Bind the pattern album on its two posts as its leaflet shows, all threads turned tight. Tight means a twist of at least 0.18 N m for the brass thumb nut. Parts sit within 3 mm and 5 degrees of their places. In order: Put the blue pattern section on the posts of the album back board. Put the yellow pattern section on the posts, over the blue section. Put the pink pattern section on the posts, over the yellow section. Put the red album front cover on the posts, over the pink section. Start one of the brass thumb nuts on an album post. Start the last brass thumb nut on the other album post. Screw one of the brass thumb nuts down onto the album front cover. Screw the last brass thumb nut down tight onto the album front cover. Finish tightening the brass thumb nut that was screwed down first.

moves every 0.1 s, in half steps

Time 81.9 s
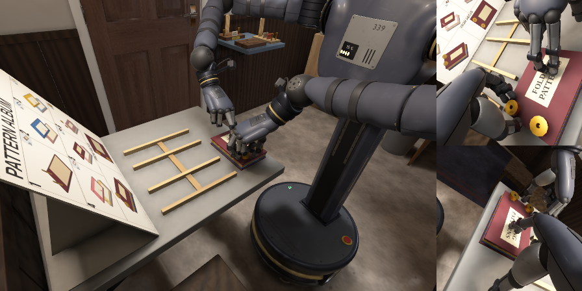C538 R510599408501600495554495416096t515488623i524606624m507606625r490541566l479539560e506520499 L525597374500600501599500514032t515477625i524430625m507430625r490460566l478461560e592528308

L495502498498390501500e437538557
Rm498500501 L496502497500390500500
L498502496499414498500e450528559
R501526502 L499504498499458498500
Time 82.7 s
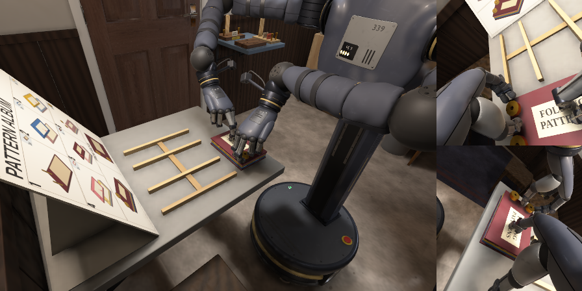C538 R510599408501600495554495416096t515488623i524606624m506607624r490541566l479539560e506520499 L525597374499600500567500575032t515477625i524430625m507430625r490460566l478461560e579536322

Li500510500m500510500
Li500505500m500504500
L498500496t500495500i500502500
Lt500497499i500502499m500502499
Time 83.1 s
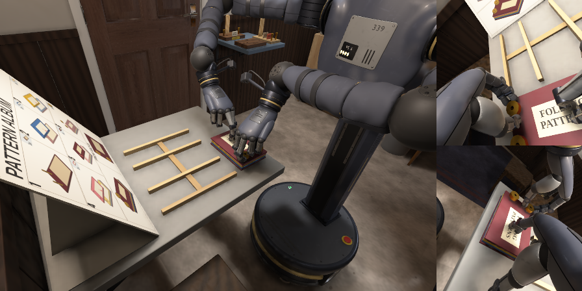C538 R510599408501600495554495416096t515488623i524606624m506606625r490541566l479539560e506520499 L525597374500600500567500574021t515472625i524436626m507435625r490460566l478461560e579536322

L499502498t500492498i499505499m499505499r500500498l501499498
L498502496500526500500t501488496i499508498m499507498r500500497
L498502496502570499500l501499497
L498502496502600499500t501488497i499508498m500507498r500500497e558462435
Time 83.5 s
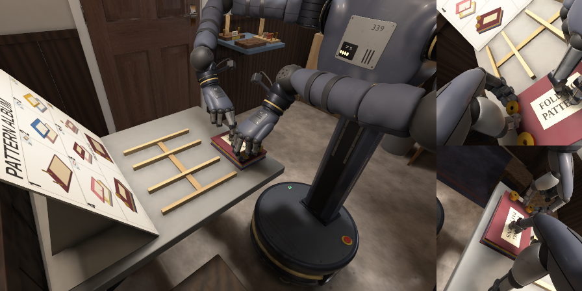C538 R510599408501600495554495416096t515488623i524606624m506607625r490541566l479539560e506520499 L525597374500600500588500548018t516470624i524437626m506438625r490460563l479460557e583534317

L499502498500608500500t500487497r500500497l500500498
L499502498500608500500t500486496i498509497r500500497l500500498e558460448
L499504498502604499500t500487496m500507497r500500497l500500498
Re494498481 L499504498502594499500r500500497l500499498e521436484
